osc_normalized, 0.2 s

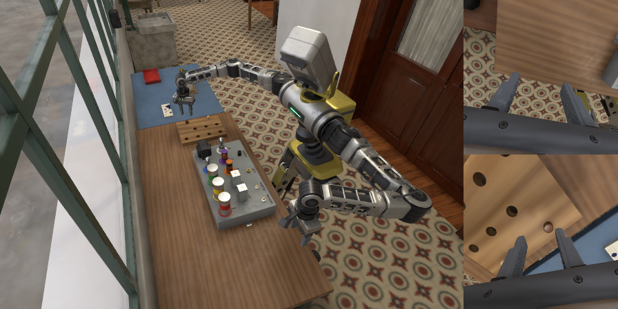R 450 -561 109, -1 1 -100, 84 -54 -1, 42. L 324 403 207, 0 0 -100, -6 -100 0, 60. Base. Camera 697 768 1020, -27 -68 -69, -92 38 -2

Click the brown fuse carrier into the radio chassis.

[0.011, -0.086, -0.106, -0.005, -0.001, -0.016, 0.24, 0.000, 0.000, 0.000, 0.000, 0.000, 0.000, -0.09, 0.000, 0.000, 0.000]
